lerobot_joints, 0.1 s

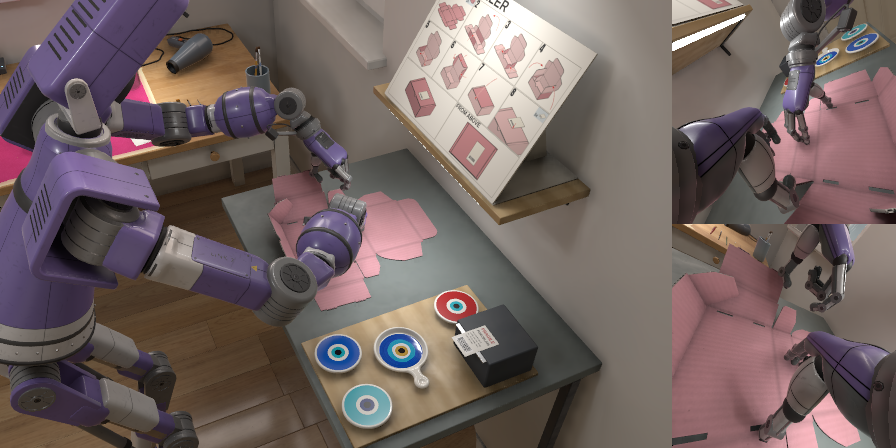R joints 78 25 -71 74 66 -45 -13, 575 -17 815, 3 2 -100, 58 82 3, 96, tips 16 -12 122, 21 103 125, 4 103 125, -12 103 122. L joints 70 28 -38 77 70 -67 -39, 594 107 893, 8 -6 -99, -47 88 -9, 34, tips 15 -13 110, 15 -81 111, 6 -43 74, -10 -40 66. Torso joints 450. Base. Camera 45 -1029 1891, 33 67 -66, 90 -44 0
{"right_j1.pos": 78.5, "right_j2.pos": 25.1, "right_j3.pos": -71.1, "right_j4.pos": 74.1, "right_j5.pos": 66.4, "right_j6.pos": -45.1, "right_j7.pos": -13.1, "right_grip.pos": 100, "right_thumb_x.pos": 16.0, "right_thumb_y.pos": -12.4, "right_thumb_z.pos": 122.3, "right_index_x.pos": 20.8, "right_index_y.pos": 103.0, "right_index_z.pos": 125.1, "right_middle_x.pos": 4.0, "right_middle_y.pos": 103.2, "right_middle_z.pos": 125.3, "right_ring_x.pos": -12.3, "right_ring_y.pos": 103.0, "right_ring_z.pos": 121.7, "left_j1.pos": 69.8, "left_j2.pos": 28.3, "left_j3.pos": -38.5, "left_j4.pos": 77.4, "left_j5.pos": 69.7, "left_j6.pos": -66.8, "left_j7.pos": -38.9, "left_grip.pos": 36, "left_thumb_x.pos": 15.2, "left_thumb_y.pos": -12.9, "left_thumb_z.pos": 110.1, "left_index_x.pos": 14.9, "left_index_y.pos": -81.4, "left_index_z.pos": 111.3, "left_middle_x.pos": 6.4, "left_middle_y.pos": -43.3, "left_middle_z.pos": 74.3, "left_ring_x.pos": -9.8, "left_ring_y.pos": -40.2, "left_ring_z.pos": 66.3, "t1.pos": 450.3, "forward.pos": 0.0, "left.pos": 0.0, "turn_left.pos": 0.0}

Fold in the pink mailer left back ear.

{"right_j1.pos": 77.8, "right_j2.pos": 24.5, "right_j3.pos": -71.8, "right_j4.pos": 72.3, "right_j5.pos": 66.9, "right_j6.pos": -45.6, "right_j7.pos": -14.1, "right_grip.pos": 89, "right_thumb_x.pos": 17.0, "right_thumb_y.pos": -4.4, "right_thumb_z.pos": 123.3, "right_index_x.pos": 20.6, "right_index_y.pos": 102.2, "right_index_z.pos": 125.1, "right_middle_x.pos": 5.9, "right_middle_y.pos": 83.9, "right_middle_z.pos": 127.0, "right_ring_x.pos": -12.3, "right_ring_y.pos": 102.9, "right_ring_z.pos": 121.6, "left_j1.pos": 71.2, "left_j2.pos": 28.1, "left_j3.pos": -39.6, "left_j4.pos": 77.9, "left_j5.pos": 69.6, "left_j6.pos": -70.9, "left_j7.pos": -35.8, "left_grip.pos": 38, "left_thumb_x.pos": 14.7, "left_thumb_y.pos": -11.4, "left_thumb_z.pos": 111.8, "left_index_x.pos": 14.7, "left_index_y.pos": -81.7, "left_index_z.pos": 113.4, "left_middle_x.pos": 6.4, "left_middle_y.pos": -43.3, "left_middle_z.pos": 74.4, "left_ring_x.pos": -9.7, "left_ring_y.pos": -40.2, "left_ring_z.pos": 66.6, "t1.pos": 449.4, "forward.pos": -0.1, "left.pos": 0.0, "turn_left.pos": 0.0}
